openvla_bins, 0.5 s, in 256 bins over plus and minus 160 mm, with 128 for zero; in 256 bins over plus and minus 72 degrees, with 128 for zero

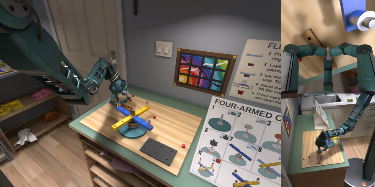R -124 60 873, 1 86 50, -100 -1 3, 10, tips 0 -13 135, 12 7 135, -12 7 135. Base. Camera 547, -1 -87 -50

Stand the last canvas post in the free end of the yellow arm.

106 117 51 128 123 125 0 128 128 128 128 128 128 128 128 128 128 128 128
